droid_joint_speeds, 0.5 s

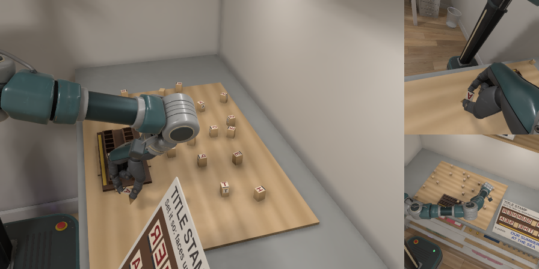R joints 98 68 -120 75 -60 101 50, 399 -436 87, -12 -13 -98, -73 69 0, 8, tips 15 29 124, 15 61 125, 7 44 69, -9 40 61, -21 39 55. Torso joints 678. Base. Camera 391 -1030 643, 23 78 -58, 96 -27 1

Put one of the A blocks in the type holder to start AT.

[0.13, -0.23, -0.07, 0.85, -0.34, 0.01, -0.17, 1.00, 0.000, 0.000, 0.000, 0.000, 0.000, 0.000, 0.000, 0.001, -0.011, 0.000, 0.002, -0.006, -0.003, 0.003, -0.007, -0.002, 0.000, 0.000, 0.000]
